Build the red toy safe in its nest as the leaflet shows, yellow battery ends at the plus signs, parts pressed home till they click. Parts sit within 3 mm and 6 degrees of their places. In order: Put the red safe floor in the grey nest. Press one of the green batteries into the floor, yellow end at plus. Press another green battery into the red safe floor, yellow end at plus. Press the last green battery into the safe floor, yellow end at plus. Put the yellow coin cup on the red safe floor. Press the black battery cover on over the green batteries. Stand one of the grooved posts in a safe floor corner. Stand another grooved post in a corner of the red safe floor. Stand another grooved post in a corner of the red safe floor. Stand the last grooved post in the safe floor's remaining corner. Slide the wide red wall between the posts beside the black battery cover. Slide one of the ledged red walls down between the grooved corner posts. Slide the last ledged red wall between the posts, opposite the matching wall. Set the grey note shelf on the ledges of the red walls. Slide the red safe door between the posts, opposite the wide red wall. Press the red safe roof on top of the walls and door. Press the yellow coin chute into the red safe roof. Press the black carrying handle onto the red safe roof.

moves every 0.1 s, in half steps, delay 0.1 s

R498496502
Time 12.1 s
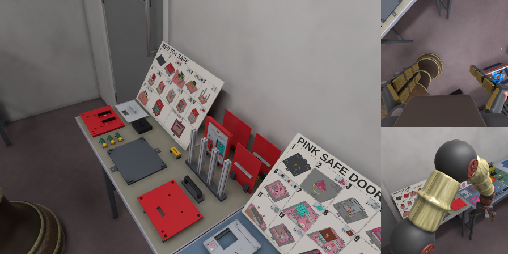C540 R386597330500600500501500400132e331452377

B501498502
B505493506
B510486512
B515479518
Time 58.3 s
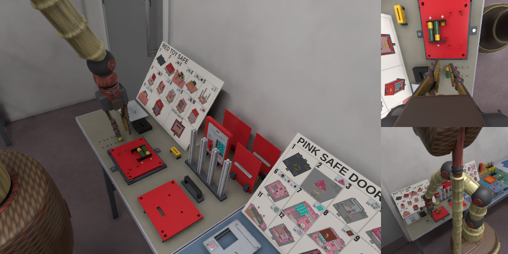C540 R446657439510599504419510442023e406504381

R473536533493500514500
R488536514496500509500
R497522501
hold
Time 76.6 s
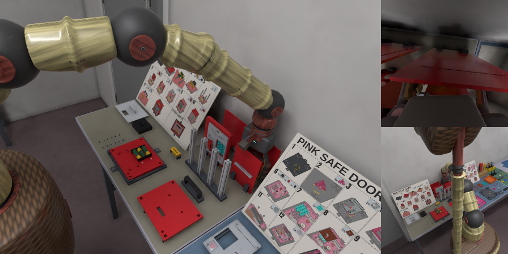C540 R562667404500600500571500429089e476544374

R497496501500500500490
hold
hold
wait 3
R497470501
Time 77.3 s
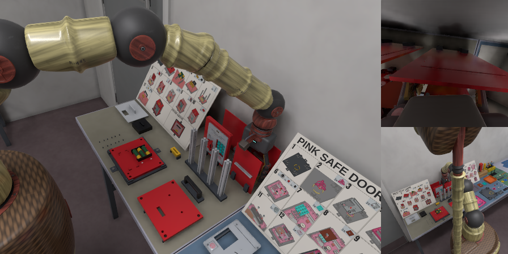C540 R562667404499600500571501429089e476544374

R497440501
R499414502
R496408499
R498404499
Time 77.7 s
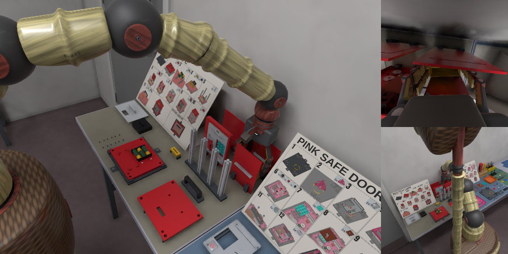C540 R562657404500600500571500429089e473538373

R500404500
R499406502
R498406506
R492410523500502500500
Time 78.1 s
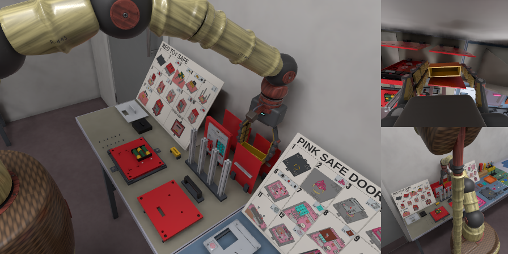C540 R562638404500600500570500429089e469529372

R480420540
R450434541500504500500
R419450530
R396462514500504500500
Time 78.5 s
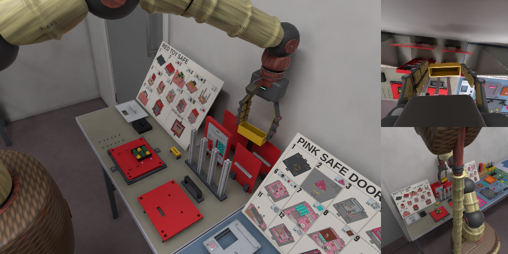C540 R556621411500600500569500428089e459517373

R388470501499504502500
R387482496499504502500
R389492493501504503500
R387504491501504503500
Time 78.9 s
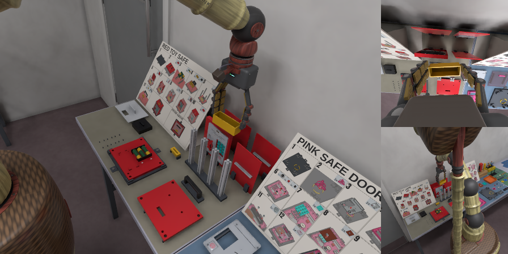C540 R536616412501600500567499426089e446505371

R386510493501506503500
R388518494
R390524498499504502500
R392532499499504502500
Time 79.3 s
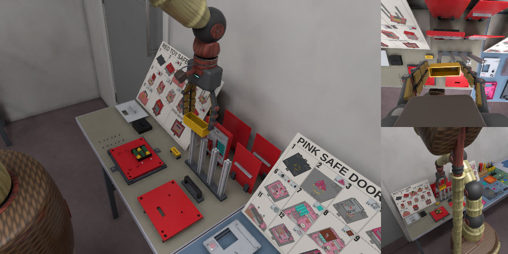C540 R512618411501600500565500424089e431496368

R395540502501506503500
R400546502
R403552504501504503500
R405556505499504502500
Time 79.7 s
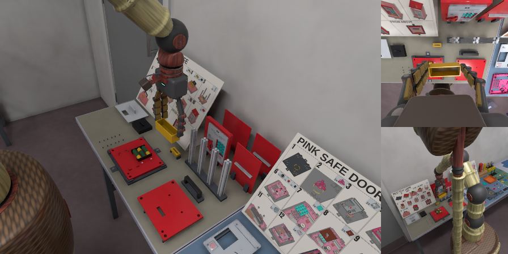C540 R488629412501600500562500421089e419493367

R406560507502504501500
R410564509502504501500
R415568508502504501500
R427570508502504501500
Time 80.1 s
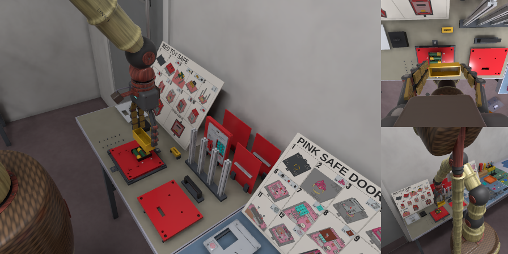C540 R468643414500600500559499419089e415495371

R439570507
R463562501502502501500
R484550499
R497526498
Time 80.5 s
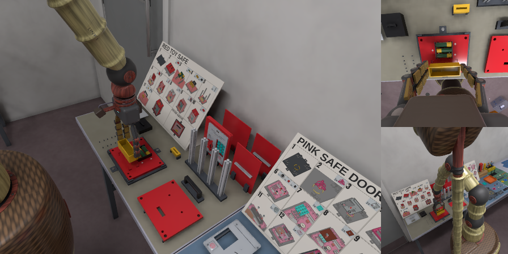C540 R458656415500600500558500418089e416499375

R501506498
hold
hold
hold
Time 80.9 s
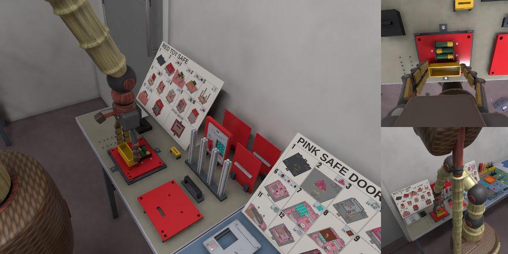C540 R458659415500600500558500418089e418501377

hold
R502498497
hold
hold
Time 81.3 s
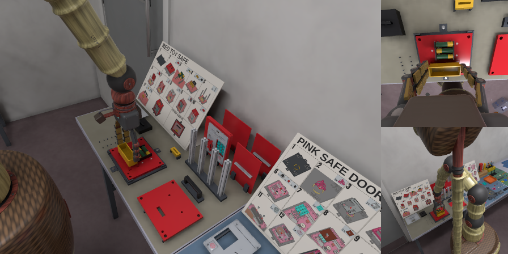C540 R458660415500600500558500418089e418501377

R501496496
hold
hold
R499508497
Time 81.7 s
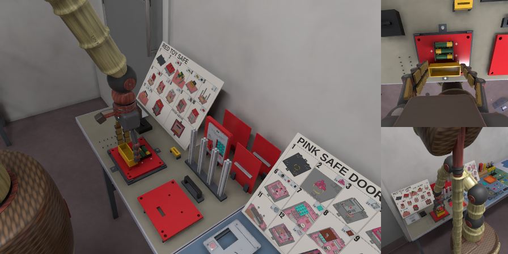C540 R458659415500600500558500418089e419501377

R499518497
R498516496
R499504497
hold
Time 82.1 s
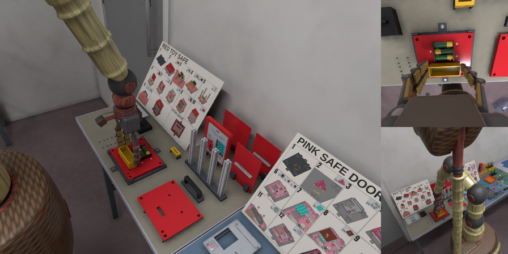C540 R458662415500600500558500418089e420503378

hold
R499498497500500500513
hold
hold
hold
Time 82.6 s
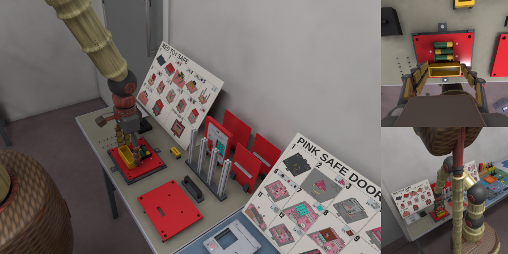C540 R458662415500600500558501418089e420503378

hold
hold
hold
hold
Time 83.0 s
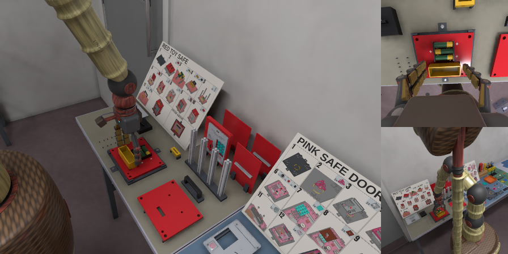C540 R458663415500600500558500418102e420503378

hold
hold
R500472500500492500460
R500448507500482500460
R502436533501460498460
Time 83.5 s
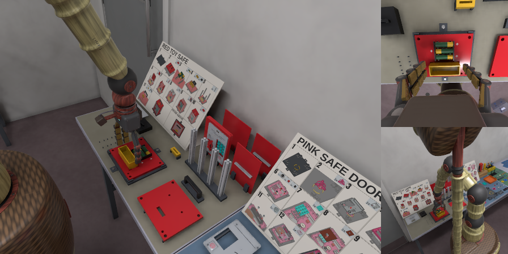C540 R458658416500600500563500422102e417500376

R503442560500438500500
R506458584500422500500
R507476594500418500460
R504498594500416500460
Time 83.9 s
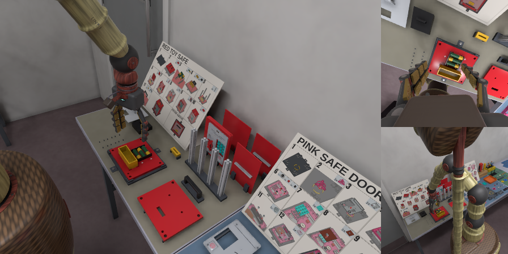C540 R459649429500600500590500457091e415498379

R503508592502416501460
R503516589502416501460
R506518591503416499460
R504526590503420499466
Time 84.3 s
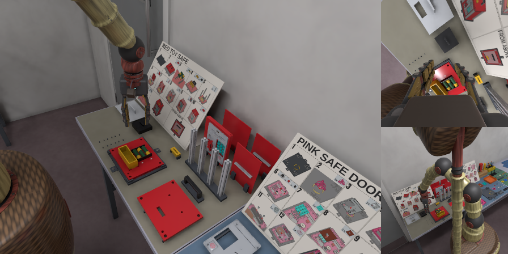C540 R460652449500600499599500517055e418504390

R506534581503428499500
R503540553502450501500
R500540522503474499500
R499524502503490499500
